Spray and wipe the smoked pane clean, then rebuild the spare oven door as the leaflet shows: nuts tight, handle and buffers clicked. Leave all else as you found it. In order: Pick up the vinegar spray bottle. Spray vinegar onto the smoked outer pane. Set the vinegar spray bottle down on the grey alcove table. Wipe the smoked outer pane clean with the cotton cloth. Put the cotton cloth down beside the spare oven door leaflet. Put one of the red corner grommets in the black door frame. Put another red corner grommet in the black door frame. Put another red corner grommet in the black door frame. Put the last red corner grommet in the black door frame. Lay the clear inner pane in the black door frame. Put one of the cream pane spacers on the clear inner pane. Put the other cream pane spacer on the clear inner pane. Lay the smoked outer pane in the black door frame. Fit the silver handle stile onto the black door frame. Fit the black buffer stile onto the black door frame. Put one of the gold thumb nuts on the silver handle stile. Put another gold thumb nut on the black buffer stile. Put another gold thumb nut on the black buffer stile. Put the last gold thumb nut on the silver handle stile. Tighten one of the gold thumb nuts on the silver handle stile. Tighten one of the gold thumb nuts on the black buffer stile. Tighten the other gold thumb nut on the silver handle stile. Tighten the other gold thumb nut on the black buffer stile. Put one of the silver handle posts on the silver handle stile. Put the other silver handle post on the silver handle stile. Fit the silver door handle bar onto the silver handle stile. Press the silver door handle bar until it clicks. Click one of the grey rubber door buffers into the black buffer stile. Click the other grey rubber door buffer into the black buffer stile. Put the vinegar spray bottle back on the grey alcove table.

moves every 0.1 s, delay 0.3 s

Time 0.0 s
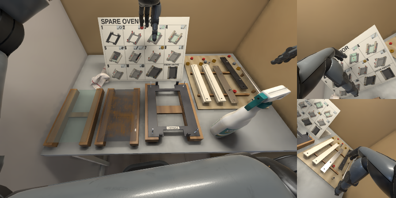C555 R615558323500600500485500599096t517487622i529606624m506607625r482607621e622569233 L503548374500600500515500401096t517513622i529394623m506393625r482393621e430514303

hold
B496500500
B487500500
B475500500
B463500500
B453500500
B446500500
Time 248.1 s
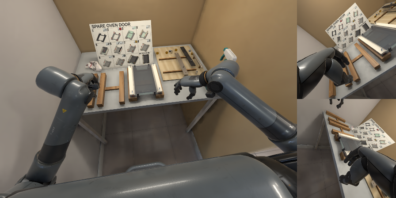C555 R544613342500600499420500559043t517517624i526576625m506577625r485576621e616583259 L430601338500600504515504401035t517479623i526428625m506427625r487460566e409608244

L497500500
hold
hold
R500499500 L500499500
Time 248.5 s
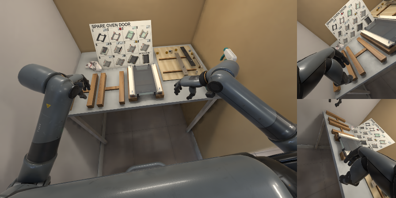C555 R544613342500600499420500559043t517517624i526576625m506577625r485576621e616583259 L423602337501600501515501401035t517479623i526428625m506427625r487460566e407608244

R500495500e500495500 L500495500e498494500
R500489500e500488500 L500489500e498487500
R500483500e500483500 L500483500e499482500
R500478499e500480500 L500478499e500480502
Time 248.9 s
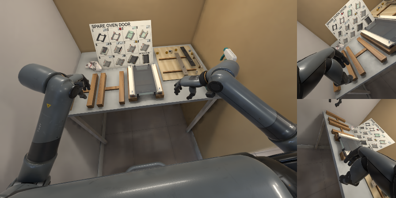C555 R544613342500600499420500559043t517517624i526576625m506577625r485576621e616583259 L423602337500600501515501401035t517479623i526428625m506427625r487460566e407607244

R500474500e500479501 L500474499e500479504
R500477500e500479501 L501477500e500479503
R500480500e500480500 L501480500e500480501
R500481499e500480499 L500481500e500480501
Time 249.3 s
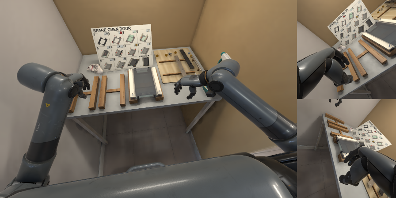C555 R544611342500600499420500559043t517517624i526576625m506577625r485576621e616583259 L423600337500600501515501401035t517479623i526428625m506427625r487460566e407607245

R500480499e500480500 L500480500e500480501
R500481500e500481500 L500481500e500480500
R500481500e500481500 L500481500e500480500
R500481500e500480500 L500481500e500480500
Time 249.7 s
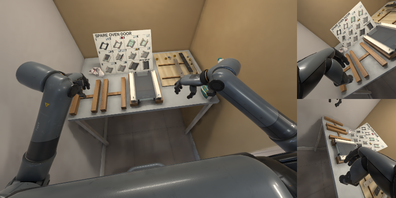C555 R544611342500600499420500559043t517517624i526576625m506577625r485576621e616582259 L424600337500600501515501401035t517479623i526428625m506427625r487460566e407607245

R500482500e500480499 L500481500e500480500
R500481500e500480499 L500481500e500480500
R500480500e500480500 L500480500e500480500
R500479500e500480500 L500480500e500480500
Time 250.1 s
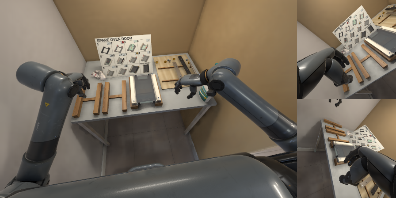C555 R544612342500600499420500559043t517517624i526576625m506577625r485576621e616582259 L424600337500600501515501401035t517479623i526428625m506427625r487460566e407607245

R500482500e500481499 L500482499e501481499
R500487500e499483498 L500487499e501482496
R500494499e499490498 L500494500e501489497
Le500496499
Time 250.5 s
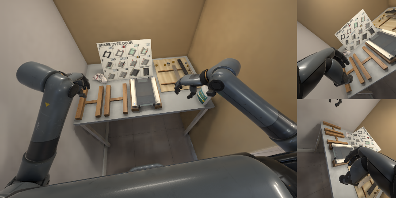C555 R544612342500600499420500559043t517517624i526576625m506577625r485576621e616582259 L424600337500600501515501401035t517479623i526428625m506427625r487460566e407607244

hold
hold
hold
hold
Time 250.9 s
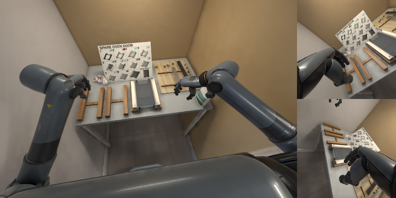C555 R544613342500600499420500559043t517517624i526576625m506577625r485576621e616583259 L424602337500600501515500401035t517479623i526428625m506427625r487460566e407607243

B504500500
B512500500
B523500500
B534500500
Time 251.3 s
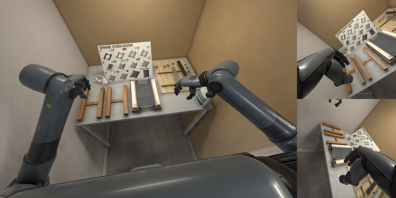C555 R544613342500600499420500559043t517517624i526576625m506577625r485576621e616583259 L424602338500600501515501401035t517479623i526428625m506427625r487460566e407607244

L499502505 B543500500
B551500500
B558500500
B563500500
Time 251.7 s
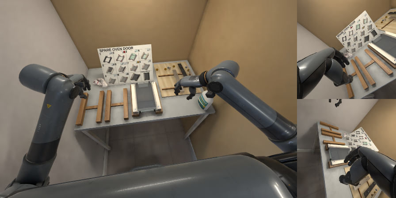C555 R544613342500600500420500559043t517517624i526576625m506577625r485576621e616583259 L424602337500600501515501401035t517479623i526428625m506427625r487460566e407607244

B565500500
B565500500
B564500500
B561500500
